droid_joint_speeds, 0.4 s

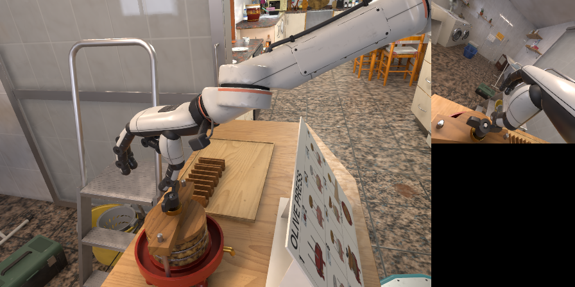R joints -32 42 67 -68 35 64, 839 387 222, 35 1 -94, 94 2 35, 67, tips 25 24 176, 34 112 178, 9 112 178, -14 57 94, -30 55 85. Torso joints 557. Base. Camera 481 780 555, 39 -79 -47, -91 -40 -7

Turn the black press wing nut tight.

[-0.07, -0.26, 0.44, -0.29, -0.03, 0.38, 0.49, -0.008, -0.004, 0.000, 0.000, 0.000, 0.000, 0.000, 0.000, 0.000, 0.000, 0.000, 0.000, 0.000, 0.000, 0.000, 0.000, 0.000, 0.000, 0.000]
